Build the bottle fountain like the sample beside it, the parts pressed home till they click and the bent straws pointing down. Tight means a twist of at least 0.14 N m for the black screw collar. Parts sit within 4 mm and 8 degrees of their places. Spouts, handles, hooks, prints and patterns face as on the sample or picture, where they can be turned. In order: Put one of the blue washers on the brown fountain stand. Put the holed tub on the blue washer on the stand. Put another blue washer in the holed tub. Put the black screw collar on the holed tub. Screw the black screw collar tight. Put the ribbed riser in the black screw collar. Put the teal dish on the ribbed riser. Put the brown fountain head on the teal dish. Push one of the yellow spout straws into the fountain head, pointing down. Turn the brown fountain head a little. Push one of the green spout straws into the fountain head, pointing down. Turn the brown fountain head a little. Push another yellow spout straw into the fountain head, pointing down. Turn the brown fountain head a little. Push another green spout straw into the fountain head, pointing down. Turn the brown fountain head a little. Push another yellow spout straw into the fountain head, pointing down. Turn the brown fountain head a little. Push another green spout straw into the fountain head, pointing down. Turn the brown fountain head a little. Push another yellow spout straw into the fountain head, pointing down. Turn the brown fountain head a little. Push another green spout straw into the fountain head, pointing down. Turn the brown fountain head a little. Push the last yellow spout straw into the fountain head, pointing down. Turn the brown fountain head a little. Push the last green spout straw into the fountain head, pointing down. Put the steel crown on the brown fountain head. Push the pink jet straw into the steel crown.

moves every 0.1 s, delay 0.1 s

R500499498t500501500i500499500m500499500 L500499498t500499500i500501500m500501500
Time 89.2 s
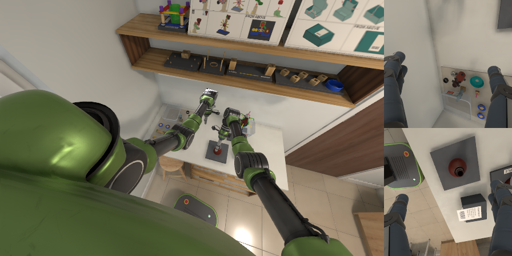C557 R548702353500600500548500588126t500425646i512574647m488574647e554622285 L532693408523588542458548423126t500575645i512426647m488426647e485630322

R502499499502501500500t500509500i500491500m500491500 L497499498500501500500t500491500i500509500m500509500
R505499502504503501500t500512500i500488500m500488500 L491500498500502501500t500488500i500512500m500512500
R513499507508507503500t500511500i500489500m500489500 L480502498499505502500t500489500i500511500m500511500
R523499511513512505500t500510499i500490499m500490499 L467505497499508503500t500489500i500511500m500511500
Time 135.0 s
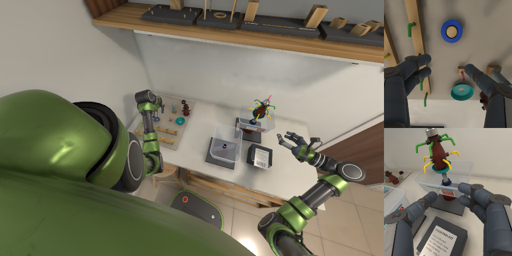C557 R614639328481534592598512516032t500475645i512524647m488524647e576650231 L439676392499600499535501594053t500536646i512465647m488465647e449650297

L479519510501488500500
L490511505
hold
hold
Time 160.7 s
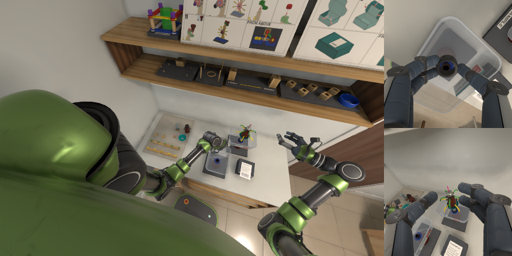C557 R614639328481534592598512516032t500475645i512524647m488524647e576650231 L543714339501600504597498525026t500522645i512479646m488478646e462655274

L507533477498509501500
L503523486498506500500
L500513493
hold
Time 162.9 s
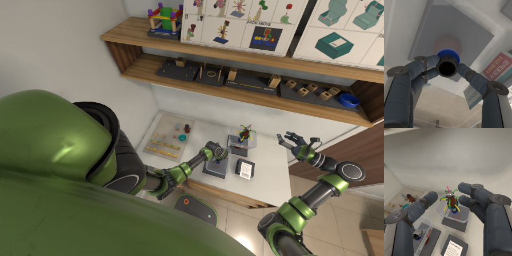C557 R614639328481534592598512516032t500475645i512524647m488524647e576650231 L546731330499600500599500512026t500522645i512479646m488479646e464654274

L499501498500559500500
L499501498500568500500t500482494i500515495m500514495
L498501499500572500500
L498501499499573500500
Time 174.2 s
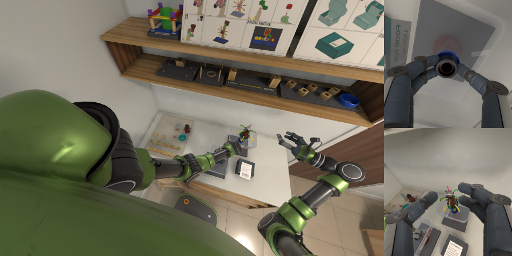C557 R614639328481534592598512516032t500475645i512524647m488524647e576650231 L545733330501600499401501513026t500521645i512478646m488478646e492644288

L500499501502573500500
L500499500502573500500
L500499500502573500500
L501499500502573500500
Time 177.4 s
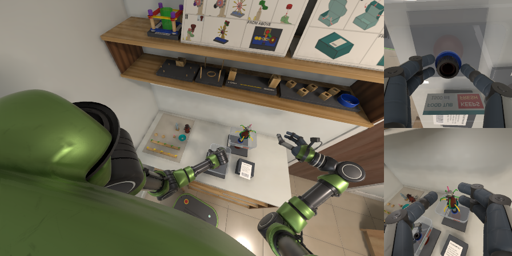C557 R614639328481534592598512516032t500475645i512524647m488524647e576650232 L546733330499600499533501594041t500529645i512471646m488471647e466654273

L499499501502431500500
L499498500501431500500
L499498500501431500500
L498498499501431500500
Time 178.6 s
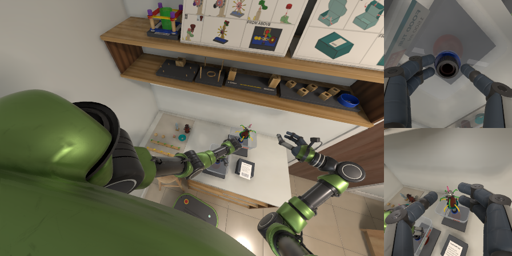C557 R614639328481534592598512516032t500475645i512524647m488524647e575650231 L545733330501600501408501460041t500529645i512471646m488471647e495642292

L498498498499439500500t500496500i500505500m500505500
L498498498499459500500
L498499498499479500500t500496500m500505500
Lt500496500i500505500m500505500
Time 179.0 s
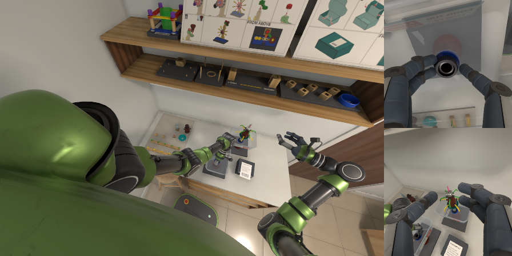C557 R614639328481534592598512516032t500475645i512524647m488524647e575650231 L546733329500600501448501414034t500526645i512475646m488475647e492642295

Lt500496500m500501500
Lt500496500i500500501
Lt500499501i500499500m500499500
Lt500495498i500505498m500507498
Lt500489495i500512496m500513496
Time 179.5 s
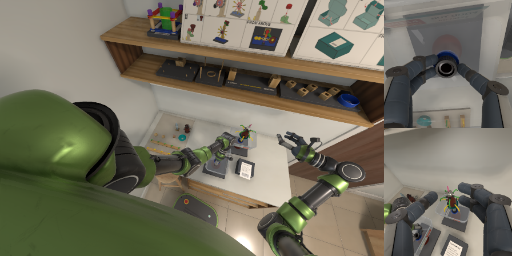C557 R614639328481534592598512516032t500475645i512524647m488524647e575650231 L546733329500600500452500413030t500522645i512476647m488475647e491643296

Lt500482492i500517494m500518494
L499499500500508500500t500484494i500516495
L498499500500528500500m500516495
L498499500500549500500t500484494
L498499501500562500500i500514496m500515496
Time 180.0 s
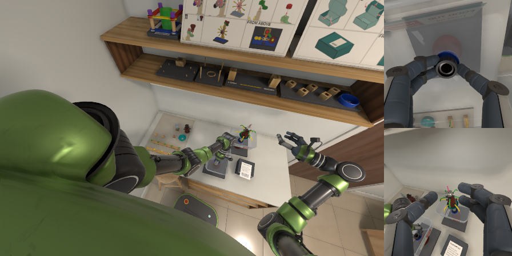C557 R614639328481534592598512516032t500475645i512524647m488524647e575650231 L545733329500600500444500417026t500521644i512479646m488478646e492642295

L498499501500568501500
L498499501500570501500
L499499501501570501500
L499499501501571500500
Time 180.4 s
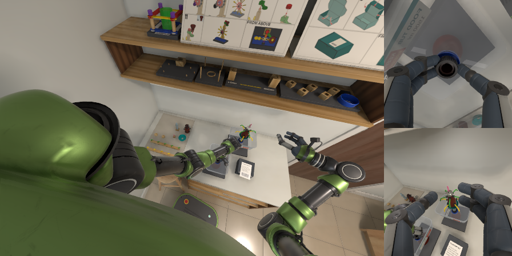C557 R614639328481534592598512516032t500475645i512524647m488524647e575650232 L545733330501600500403501475026t500522644i512479646m488478646e495642292

L499499501501566501500
L499499501501556501500
L499499501501545501500
L500499501500538500500
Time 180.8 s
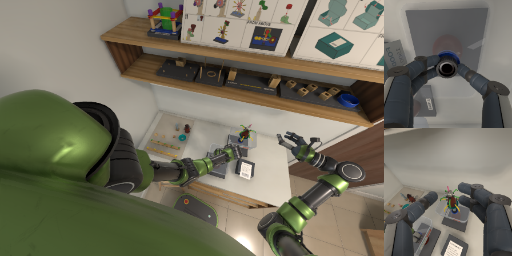C557 R614639328481534592598512516032t500475645i512524647m488524647e576650232 L545734330500600500412500547026t500522644i512479646m488478646e489647285

L500499501500535500500
L500499501501534500500
L500499501501534500500
L500499501501534500500
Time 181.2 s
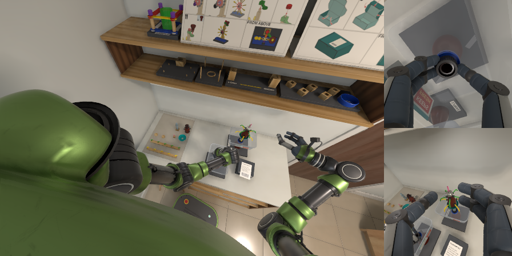C557 R614639328481534592598512516032t500475645i512524647m488524647e576650232 L545734330500600500438500579026t500522644i512479646m488478646e483650281

L500499501500534500500
L500499500500534499500
L500499500500534499500
L500499500501534499500
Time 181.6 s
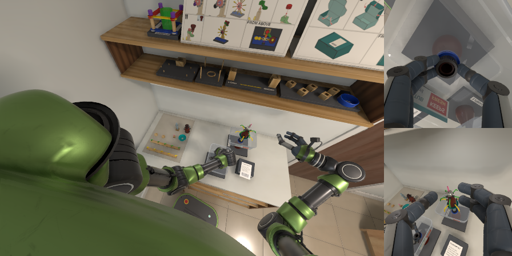C557 R614639328481534592598512516032t500475645i512524647m488524647e576650232 L546734331499600500472500596026t500522644i512478646m488478646e476652278

L501499500501531499500
L499499499500492500500
hold
hold
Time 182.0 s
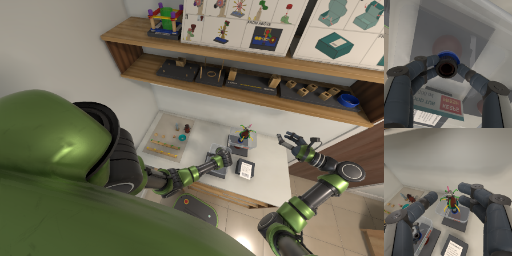C557 R614639328481534592598512516032t500475645i512524647m488524647e576650232 L546734331500600500499500600026t500522644i512479646m488478647e472653275

hold
hold
L499499500500507500500
L499499500500513500500
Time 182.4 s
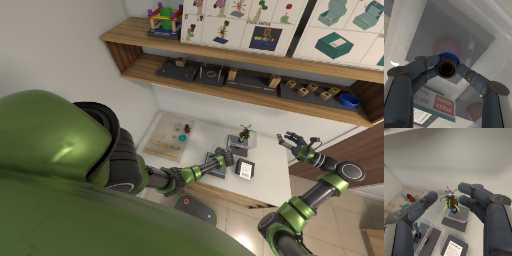C557 R614639328481534592598512516032t500475645i512524647m488524647e576650232 L545734330500600500485500599026t500522644i512479646m488478647e474653276

L499499500500513500500
hold
hold
hold
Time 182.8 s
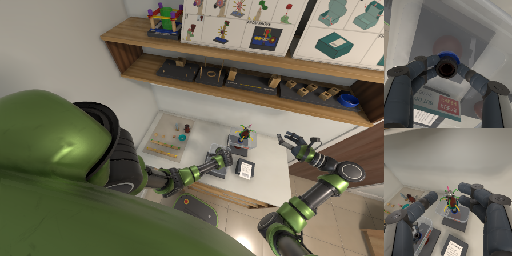C557 R614639328481534592598512516032t500475645i512524647m488524647e576650232 L545734331499600499496501600026t500522644i512479646m488478647e472653276

hold
L500499500501505499500
L500499500501508499500
hold
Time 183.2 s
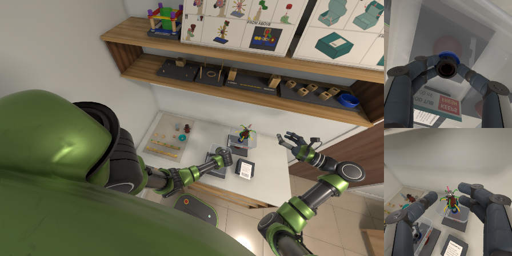C557 R614639328481534592598512516032t500475645i512524647m488524647e576650232 L545734331500600500499500600026t500522644i512479646m488478647e472653276

hold
hold
hold
L500499500500504500500
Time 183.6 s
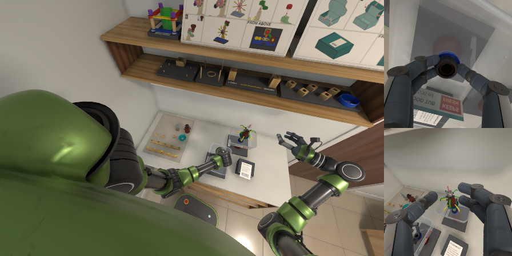C557 R614639328481534592598512516032t500475645i512524647m488524647e576650232 L546734331500600500503500600026t500522644i512479646m488478647e471653275

L500499500500506500500
hold
hold
hold
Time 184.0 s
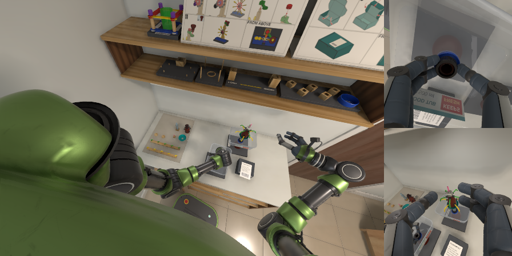C557 R614639328481534592598512516032t500475645i512524647m488524647e576650232 L546734331500600500507500600026t500522644i512479646m488478647e471653275

hold
L500499499500504500500
L500499499500505500500
L500499499500505500500
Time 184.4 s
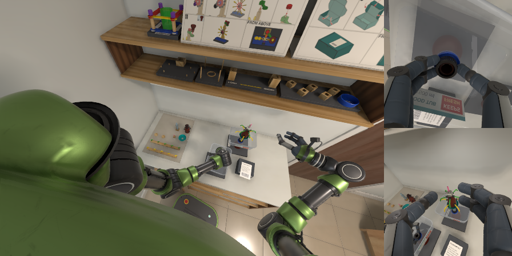C557 R614639328481534592598512516032t500475645i512524647m488524647e576650232 L546734331500600499509501600026t500522644i512479646m488478647e471653275

hold
hold
hold
Lt500488496i500511496m500511496
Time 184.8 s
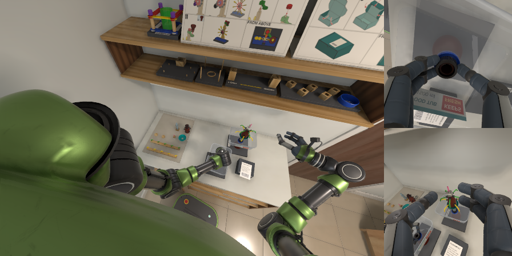C557 R614639328481534592598512516032t500475645i512524647m488524647e576650231 L546734331500600499511501599026t500522644i512479646m488478647e470654275

Lt500496499i500504499m500504499
Lt500501500i500499500m500499500
Lt500502500i500498500m500498500
Lt500503500i500497500m500497500
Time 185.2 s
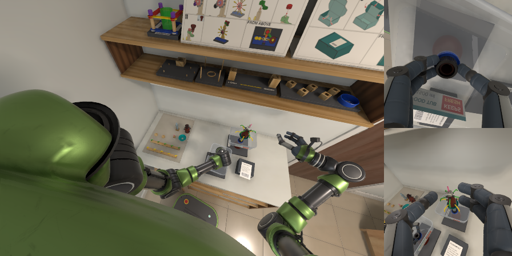C557 R614639328481534592598512516032t500475645i512524647m488524647e576650232 L546733331500600499512501599029t500523645i512477647m488476647e470654275

Lt500504500i500496500m500496500
hold
Lt500502500i500496500m500497500
hold
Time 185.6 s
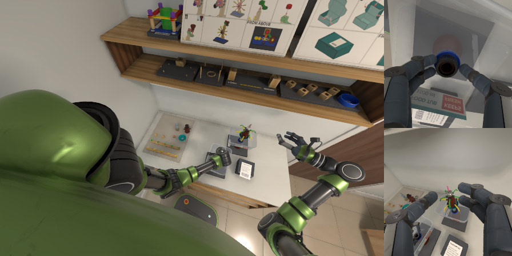C557 R614639328481534592598512516032t500475645i512524647m488524647e576650231 L546733330500600500512501599037t500527645i512474647m488472647e470654275

L498500500t500502501
L498500500500496500500
L499500500500478500500
L499499499500457500500
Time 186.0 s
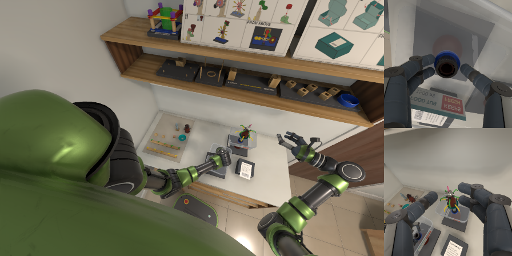C557 R614639328481534592598512516032t500475645i512524647m488524647e576650232 L546734331500600499510501600041t500529645i512471647m488471647e470654275

L499498499500440500500
L499498499501432500500
L498498500501430500500
L498498499501433501500t500496500i500504500m500505500
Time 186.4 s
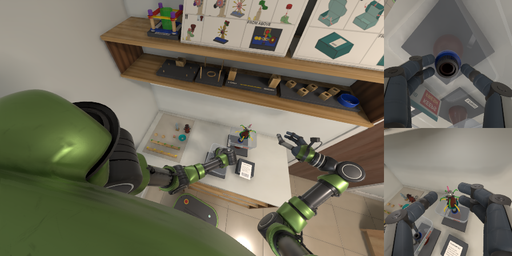C557 R614639328481534592598512516032t500475645i512524647m488524647e576650232 L546734330501600499448501586041t500529646i512471647m488471647e479651279

L497498500500451501500t500495500i500505500m500506500
Lt500495500i500505500
L498499500500489501500t500495500i500505500m500506500
Lt500495500i500505500m500506500
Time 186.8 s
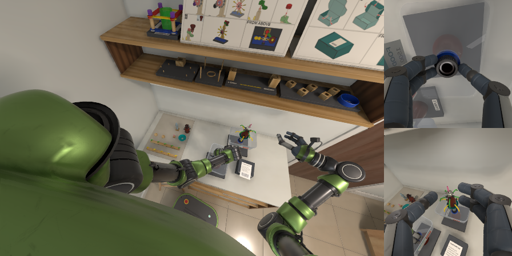C557 R614639328481534592598512516032t500475645i512524647m488524647e575650231 L545733330501600500413501549031t500525646i512476647m488476647e488647284

Lt500495500i500505500m500501500
Lt500493498i500505499m500506498
Lt500486495i500510497m500511496
L499500500500502500500t500480491i500515494m500516494
L499499500500511500500t500481492
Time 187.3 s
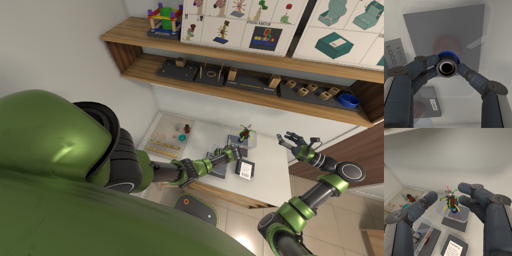C557 R614639328481534592598512516032t500475645i512524647m488524647e575650231 L545733330500600500412500547027t500522646i512478647m488478647e489647284

L499499500500521500500t500481492i500516494m500517494
L499499500500529500500i500516495
L499499500500533500500m500516495
L499499499500535500500
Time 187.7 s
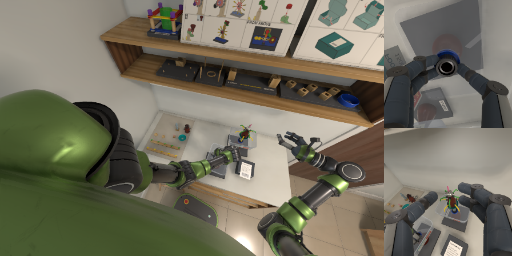C557 R614639328481534592598512516032t500475645i512524647m488524647e575650231 L546733331500600500424500565026t500521645i512477647m488480646e486648283

L498499498500535500500
L497499498500536500500i500519494m500513496
L497499498501536500500
L498499498501536500500
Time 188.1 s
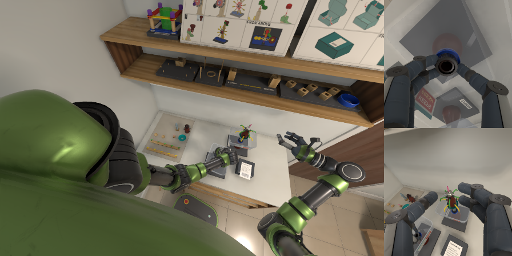C557 R614639328481534592598512516032t500475645i512524647m488524647e575650231 L546733331500600499453501589025t500521645i512476647m488481646e480650279

L497500499501536500500
L496500499500536500500i500521493m500509497
L496500500500536500500
L496500500500535500500t500483494i500523492m500506498
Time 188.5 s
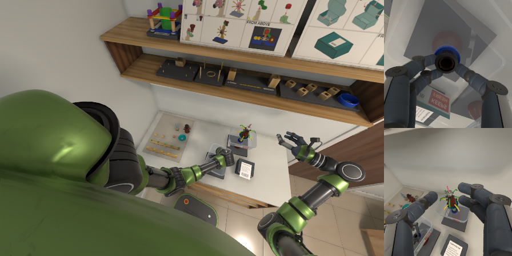C557 R614639328481534592598512516032t500475645i512524647m488524647e575650231 L546733330500600500491501600021t500519644i512475647m488486646e474652277

L496500500501535500500
L496500501501535500500t500487495m500502499
L496500501501536500500i500523492m500500499
L497500502501536499500t500492497i500526491m500504498
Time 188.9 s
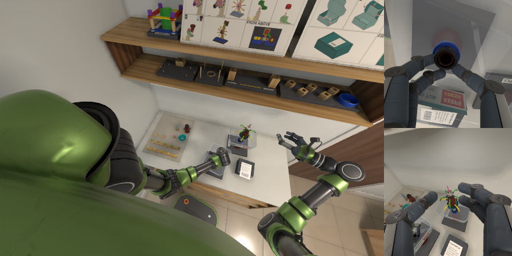C557 R614639328481534592598512516032t500475645i512524647m488524647e575650232 L546733330500600499528501596015t500514643i512474647m488490644e469654275

L497500502501535499500t500492498i500527491m500505498
L498500502501535499500m500505498
L499499502501533499500t500490496i500519495m500504499
L500499502501524499500t500489495i500517495m500503499
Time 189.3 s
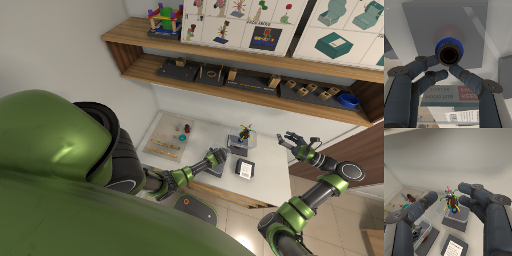C557 R614639329481534592598512516032t500475645i512524647m488524647e576650232 L546734330500600499563501578006t500510642i512480646m488494642e465654273

L501499503501514499500i500516495m500503500
Lt500494498i500516495m500504500
Li500517494m500504499
Lt500495498i500518494
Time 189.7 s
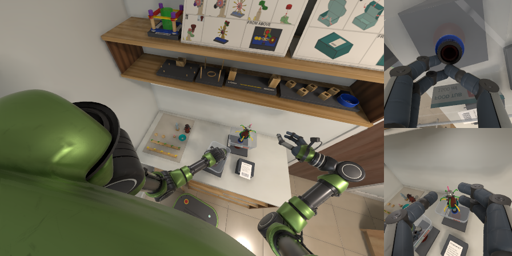C557 R614639329481534592598512516032t500475645i512524647m488524647e576650232 L546734330500600500574500567000t500503639i512482646m488495643e464655273

Lt500495498m500505498
L499500500500500500500t500495498
hold
Lt500495498i500519494
Lt500495498m500506498
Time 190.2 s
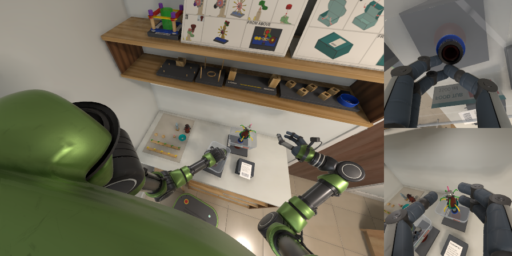C557 R614639329481534592598512516032t500475645i512524647m488524647e576650232 L546734330499600500574501567000t500502640i512484646m488496643e463655273

hold
Lm500505498
Lt500504501i500508497m500498500
Lt500518505i500495500m500485503
Lt500527505i500487500m500477503
L500500502t500525504i500487500m500479503
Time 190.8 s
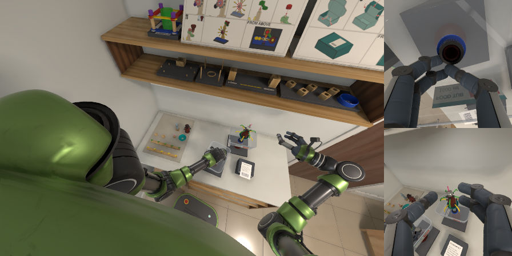C557 R614639329481534592598512516032t500475645i512524647m488524647e576650232 L546734330499600500574501567001t500506641i512483646m488493644e463655273

Lt500514502i500489500
hold
Li500499500
L499499499500496499500
